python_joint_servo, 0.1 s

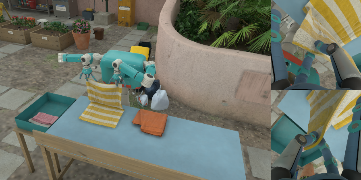R joints 79 75 -45 133 115 -103 80, 338 -258 1119, -4 -1 -100, 100 0 -4, 0, tips 0 -3 124, 83 0 119, 0 9 126, -76 0 122. L joints 93 29 -53 112 104 -106 -76, 344 29 1120, -4 -1 -100, 100 0 -4, 0, tips 0 5 124, 75 0 122, 0 -5 126, -75 0 122. Torso joints 475. Base. Camera 1855 524 2095, -82 -18 -54, -24 97 5
right.servo_j([1.385, 1.307, -0.792, 2.317, 1.999, -1.799, 1.395])
right.gripper.move(0.000)
right.move_thumb(0.000, -0.003, 0.124)
right.move_index(0.083, 0.000, 0.119)
right.move_middle(0.000, 0.009, 0.126)
right.move_ring(-0.076, 0.000, 0.122)
left.servo_j([1.622, 0.507, -0.927, 1.953, 1.808, -1.845, -1.321])
left.gripper.move(0.000)
left.move_thumb(0.000, 0.005, 0.124)
left.move_index(0.075, 0.000, 0.122)
left.move_middle(0.000, -0.005, 0.126)
left.move_ring(-0.075, 0.000, 0.122)
torso.move(0.475)
base.move(0.000, 0.000, 0.000)

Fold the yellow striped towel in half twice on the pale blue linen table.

right.servo_j([1.402, 1.309, -0.788, 2.311, 2.013, -1.808, 1.397])
right.move_thumb(0.000, 0.023, 0.105)
right.move_index(0.085, 0.000, 0.117)
right.move_middle(0.000, -0.029, 0.094)
left.servo_j([1.630, 0.504, -0.911, 1.947, 1.816, -1.863, -1.317])
left.move_thumb(0.000, -0.022, 0.104)
left.move_index(0.076, 0.000, 0.122)
left.move_middle(0.000, 0.033, 0.093)
left.move_ring(-0.076, 0.000, 0.121)
torso.move(0.455)
